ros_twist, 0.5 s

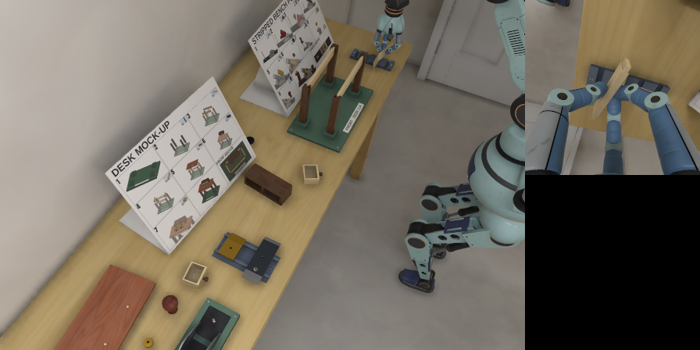R 472 -197 90, -1 0 -100, 97 -23 -1, 6, tips 0 -15 147, 7 6 145, -6 6 145. Base. Camera 224 1213 1167, 28 -53 -80, -88 -47 1

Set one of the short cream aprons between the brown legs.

twist: {linear: {x: 0.047, y: 0.072, z: 0.085}, angular: {x: 0.00, y: 0.02, z: -0.67}}
gripper: {position: 0.000}
thumb: {thumb_x: 0.000, thumb_y: 0.000, thumb_z: 0.000}
index: {index_x: 0.000, index_y: 0.000, index_z: 0.000}
middle: {middle_x: 0.000, middle_y: 0.000, middle_z: 0.000}
cmd_vel: {linear: {x: 0.000, y: 0.000}, angular: {z: 0.000}}
